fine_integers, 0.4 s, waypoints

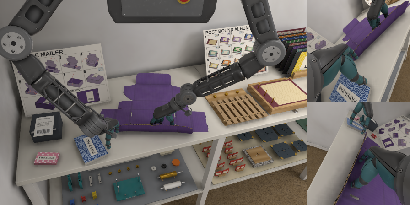R -29 -29 16, 0 1 -100, 7 100 1, 52, tips 14 -1 124, 15 90 125, 6 44 74, -10 40 66. L -114 191 46, 3 -2 -100, -94 34 -3, 51, tips 16 -2 124, 15 -92 126, 6 -44 74, -10 -41 66. Base. Camera -860 83 908, 75 -6 -66, -6 -100 3
-2944,-2882,1617,-1088,-31374,-141,5216,1407,-53,12388,1496,8970,12506,626,4357,7424,-997,3979,6639,-11414,19058,4635,-17988,25605,-484,5141,1556,-164,12449,1519,-9245,12565,609,-4365,7405,-1007,-4051,6628,0,0,0

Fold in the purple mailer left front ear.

-2841,-3282,526,-1059,-31401,-92,3700,1609,585,12470,1516,9054,12516,627,4360,7472,-999,3979,6650,-11507,19250,4284,-18001,25635,-287,5156,1597,-99,12508,1523,-9241,12567,611,-4365,7414,-1005,-4051,6636,4,-9,2
